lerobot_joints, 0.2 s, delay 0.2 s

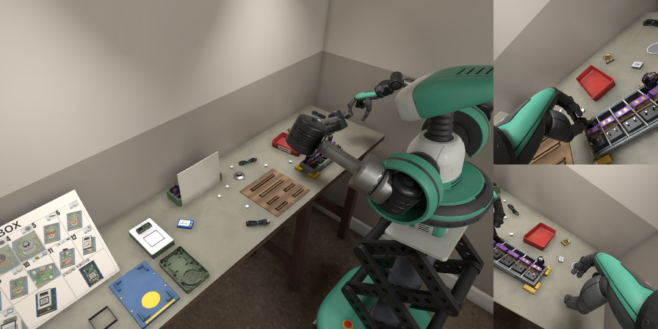R joints -15 78 34 125 76 -65 30, 462 -333 173, 2 16 -99, 100 4 3, 43, tips 15 18 124, 24 76 125, 6 76 125, -10 40 66, -21 39 60. L joints 117 15 -113 104 60 -69 99, 513 -52 115, 6 -1 -100, -100 2 -6, 9, tips 15 -34 124, 23 -59 125, 7 -58 125, -10 -43 56, -22 -42 51. Torso joints 218. Base. Camera -127 985 964, 55 -56 -62, -72 -70 0
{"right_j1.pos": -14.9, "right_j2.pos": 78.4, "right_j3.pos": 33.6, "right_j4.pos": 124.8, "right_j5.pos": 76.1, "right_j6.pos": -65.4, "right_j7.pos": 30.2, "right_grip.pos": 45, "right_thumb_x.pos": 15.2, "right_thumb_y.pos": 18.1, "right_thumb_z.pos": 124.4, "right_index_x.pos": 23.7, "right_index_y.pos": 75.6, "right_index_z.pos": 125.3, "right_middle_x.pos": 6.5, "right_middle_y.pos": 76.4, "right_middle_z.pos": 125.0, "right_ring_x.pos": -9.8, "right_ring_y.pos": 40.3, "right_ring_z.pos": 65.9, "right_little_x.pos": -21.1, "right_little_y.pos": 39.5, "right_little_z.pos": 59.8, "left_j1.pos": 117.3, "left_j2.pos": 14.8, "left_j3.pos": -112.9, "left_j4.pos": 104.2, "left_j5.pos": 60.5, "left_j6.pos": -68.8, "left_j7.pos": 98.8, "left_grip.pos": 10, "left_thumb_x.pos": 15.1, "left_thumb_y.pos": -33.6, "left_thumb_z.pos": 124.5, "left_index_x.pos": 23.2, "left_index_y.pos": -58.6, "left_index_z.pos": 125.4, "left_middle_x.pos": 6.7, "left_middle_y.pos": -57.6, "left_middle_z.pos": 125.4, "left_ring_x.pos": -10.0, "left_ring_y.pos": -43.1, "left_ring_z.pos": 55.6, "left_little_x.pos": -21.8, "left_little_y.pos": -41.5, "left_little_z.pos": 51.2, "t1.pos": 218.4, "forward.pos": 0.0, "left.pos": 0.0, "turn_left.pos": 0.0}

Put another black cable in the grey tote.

{"right_j1.pos": -14.9, "right_j2.pos": 78.4, "right_j3.pos": 33.6, "right_j4.pos": 124.8, "right_j5.pos": 76.1, "right_j6.pos": -65.4, "right_j7.pos": 30.2, "right_grip.pos": 45, "right_thumb_x.pos": 14.4, "right_thumb_y.pos": 17.5, "right_thumb_z.pos": 124.4, "right_index_x.pos": 23.7, "right_index_y.pos": 75.7, "right_index_z.pos": 125.3, "right_middle_x.pos": 6.4, "right_middle_y.pos": 76.4, "right_middle_z.pos": 125.0, "right_ring_x.pos": -9.8, "right_ring_y.pos": 40.3, "right_ring_z.pos": 65.6, "right_little_x.pos": -20.9, "right_little_y.pos": 39.5, "right_little_z.pos": 59.9, "left_j1.pos": 115.8, "left_j2.pos": 14.4, "left_j3.pos": -112.4, "left_j4.pos": 100.8, "left_j5.pos": 63.4, "left_j6.pos": -67.7, "left_j7.pos": 95.1, "left_grip.pos": 0, "left_thumb_x.pos": 14.6, "left_thumb_y.pos": -44.6, "left_thumb_z.pos": 121.4, "left_index_x.pos": 22.9, "left_index_y.pos": -54.0, "left_index_z.pos": 123.6, "left_middle_x.pos": 6.1, "left_middle_y.pos": -51.0, "left_middle_z.pos": 122.6, "left_ring_x.pos": -10.2, "left_ring_y.pos": -42.9, "left_ring_z.pos": 55.5, "left_little_x.pos": -21.2, "left_little_y.pos": -40.7, "left_little_z.pos": 52.1, "t1.pos": 218.4, "forward.pos": 0.0, "left.pos": 0.0, "turn_left.pos": 0.0}
